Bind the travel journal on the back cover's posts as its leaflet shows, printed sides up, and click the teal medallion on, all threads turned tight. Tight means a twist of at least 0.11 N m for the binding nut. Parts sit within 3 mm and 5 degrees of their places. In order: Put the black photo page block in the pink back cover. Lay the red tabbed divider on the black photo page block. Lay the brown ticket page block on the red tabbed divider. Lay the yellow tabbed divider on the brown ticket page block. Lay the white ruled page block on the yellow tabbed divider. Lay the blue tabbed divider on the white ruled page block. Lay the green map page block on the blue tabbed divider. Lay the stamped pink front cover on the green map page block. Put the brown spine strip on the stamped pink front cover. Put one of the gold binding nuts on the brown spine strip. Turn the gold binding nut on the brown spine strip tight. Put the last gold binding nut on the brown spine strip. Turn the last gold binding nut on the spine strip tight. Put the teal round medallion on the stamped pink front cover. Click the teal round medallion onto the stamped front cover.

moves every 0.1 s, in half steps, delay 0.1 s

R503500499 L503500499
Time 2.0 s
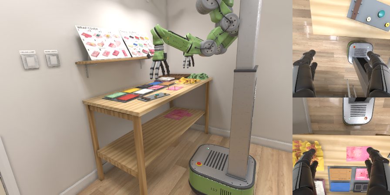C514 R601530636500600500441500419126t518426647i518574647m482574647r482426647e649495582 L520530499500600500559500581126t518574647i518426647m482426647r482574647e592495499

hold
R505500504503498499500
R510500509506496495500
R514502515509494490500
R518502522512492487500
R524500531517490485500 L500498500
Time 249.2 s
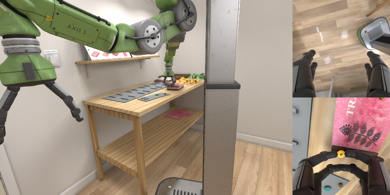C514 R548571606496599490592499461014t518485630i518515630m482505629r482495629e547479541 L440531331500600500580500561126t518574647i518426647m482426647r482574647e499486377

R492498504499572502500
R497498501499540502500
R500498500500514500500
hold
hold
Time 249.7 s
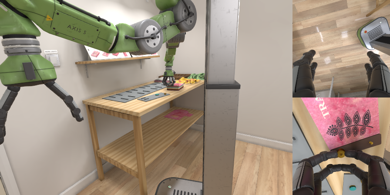C514 R546571608492599492567499425014t518485630i518515630m482505629r482495629e548477542 L440531331500600500580500561126t518574647i518426647m482426647r482574647e499486377

Rt500510495i500484491m500486492r500514491
Rt500504498i500494497m500495497r500505497
Rt500499500i500500501m500501500r500500501
Rt500498500i500501500r500499500
Rt500498500i500502500m500501500r500498500
Rt500498499i500503499m500502499r500498499
Rt500495501i500506500m500507500r500493500
R501500498t500493501i500508500m500512500r500488500
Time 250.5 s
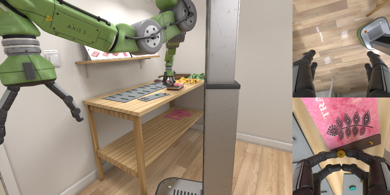C514 R546571607492599492567499426020t518482630i518518630m482508629r482492630e548477542 L440531331500600500580500561126t518574647i518426647m482426647r482574647e499486377

Rt500493502i500506501m500511502r500489501
Rt501494501i500504500m500507501
hold
hold
Rt500499501
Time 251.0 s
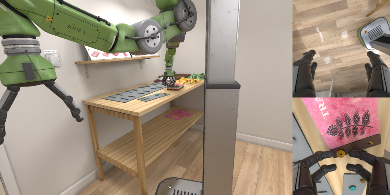C514 R546571607492599493567500426034t519475630i518524630m482520630r482480630e548477542 L440532331500600500580500561126t518574647i518426647m482426647r482574647e499486377

Rt500503501i500499501
Rt500504500i500499500m500499499r500501499e501508496
Rt500507498i500494498m500494497r500506497
Rt500508496i500489495m500489495r500511495e500514494 Le500498500
Ri500490496r500509496
Rt500498502i500501502m500506503r500494503
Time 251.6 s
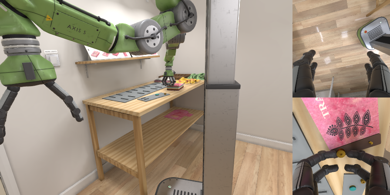C514 R546571607492599493567500426018t519483628i518517627m482513627r482487627e548479541 L440532331500600500580500561126t518574647i518426647m482426647r482574647e499486377

R503496499t500496503i500504504r500491504
R503496497500494500500t500495504i500505504m500509504
R504496493500470500500t500498501i500502502
R507496492500442500500
R513498493500414500500i500500499
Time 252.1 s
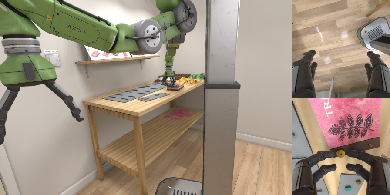C514 R547570607494599491577499436026t519479631i518521631m482520631r482480630e548479541 L440531331500600500580500561126t518574647i518426647m482426647r482574647e499486377

R516498495500392500500
R518498495500384500500t500501500
R520498498500382500500
R518498502500382500500
R517498505500382500500
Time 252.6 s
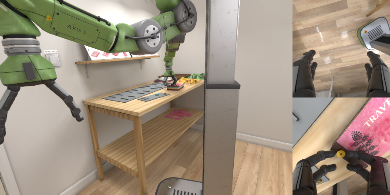C514 R551570606504599490595499532025t519480631i518521630m482520631r482480630e547482540 L440531331500600500580500561126t518574647i518426647m482426647r482574647e499486377

R514498509499384502500
R511498512501384503500
R508498513502382501500
R506498514501382498500
R501498517500382500500
